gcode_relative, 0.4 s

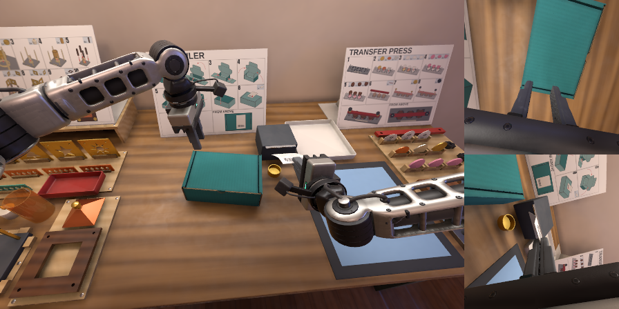R 441 -149 959, 91 12 -41, 40 5 91, 0. L 485 114 983, -1 -14 -99, -100 4 0, 30. Base. Head 3 48. Camera 118 4 1337, 67 3 -74, 5 -100 0

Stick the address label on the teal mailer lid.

T1 G91 G1 X-10.7 Y-1.6 Z6.9 A0.0 B0.0 C0.0 S0.3
T2 G91 G1 X0.6 Y0.6 Z0.3
